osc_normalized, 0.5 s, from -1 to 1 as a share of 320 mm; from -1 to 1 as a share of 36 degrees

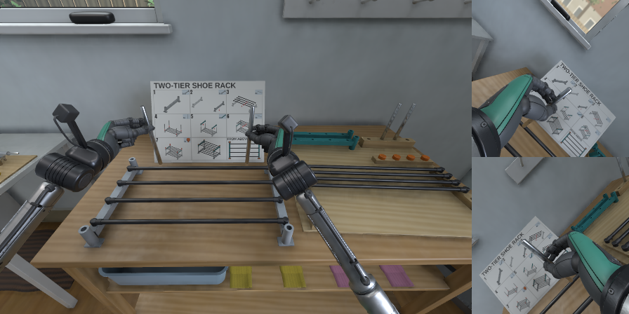R 644 -44 200, 70 69 -17, 70 -71 0, 6, tips 15 36 124, 23 57 125, 6 57 125, -10 43 56, -22 41 51. L 644 242 219, 70 -70 -17, -71 -71 0, 6, tips 14 -37 124, 23 -58 125, 6 -58 125, -10 -43 56, -22 -42 51. Base. Head 0 27. Camera 166 1 471, 80 0 -60, 0 -100 0

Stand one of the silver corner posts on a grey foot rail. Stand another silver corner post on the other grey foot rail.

[0.000, 0.000, 0.000, 0.000, 0.000, 0.000, 1.00, 0.000, 0.000, 0.000, 0.000, 0.000, 0.000, 0.000, 0.000, 0.000, 0.000, 0.000, 0.000, 0.000, 0.000, 0.000, 0.000, 0.000, 0.000, 0.000, 0.000, 0.000, 1.00, 0.000, 0.000, 0.000, 0.000, 0.000, 0.000, 0.000, 0.000, 0.000, 0.000, 0.000, 0.000, 0.000, 0.000, 0.000, -0.030, 0.244, 0.000, 0.000, 0.000]
